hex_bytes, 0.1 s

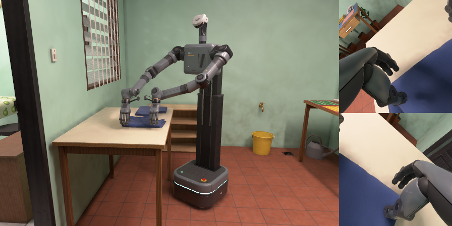R -311 478 1716, 1 100 7, -7 7 -100, 52, tips 17 12 123, 27 81 125, 6 81 124, -16 81 121. L -118 473 1705, 1 100 7, 7 -7 99, 51, tips 17 -13 124, 27 -81 124, 6 -81 124, -16 -82 121. Base. Camera 520, 0 23 97, 100 0 0

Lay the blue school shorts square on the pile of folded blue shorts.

7FC7FD84C80080080073D8008008008008008008008008008008008008077F684D800800800761800800800800800800800800800800800800800800800
